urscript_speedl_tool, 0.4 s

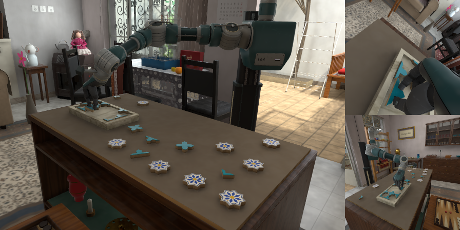R -325 339 1043, 0 100 0, -74 0 68, 7, tips 15 30 124, 16 58 125, 7 45 63, -10 42 56, -22 42 51. Base. Camera 1229, 1 33 94, 100 -3 0

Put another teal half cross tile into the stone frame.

speedl(in_tool([0.000, 0.003, 0.013, 0.00, 0.00, 0.00]), a=5)
rq_move(255)
set_thumb([0.000, 0.000, 0.000])
set_index([0.000, 0.000, 0.000])
set_middle([0.000, 0.000, 0.000])
set_ring([0.000, 0.000, 0.000])
set_little([0.000, 0.000, 0.000])
set_base([0.000, 0.000, 0.000])
